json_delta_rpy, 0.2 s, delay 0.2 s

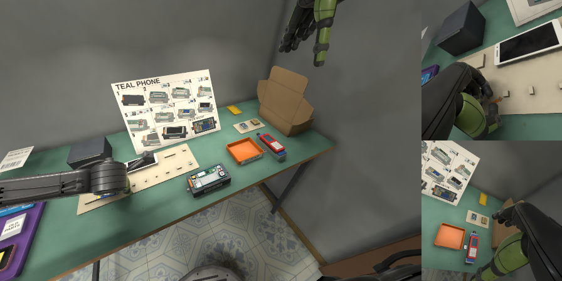R 421 -255 419, 0 0 -100, 100 0 0, 96, tips 15 -12 123, 21 106 124, 4 106 125, -13 107 122, -28 104 102. L 419 233 12, 1 0 -100, -76 -65 -1, 4, tips 18 -33 107, 18 -61 108, 6 -43 74, -10 -40 66, -22 -39 59. Base. Head -10 42. Camera 104 -14 491, 73 -12 -67, -17 -99 0

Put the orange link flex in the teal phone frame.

{"left": {"position": {"x": 0.4, "y": 0.3, "z": -5.2}}}
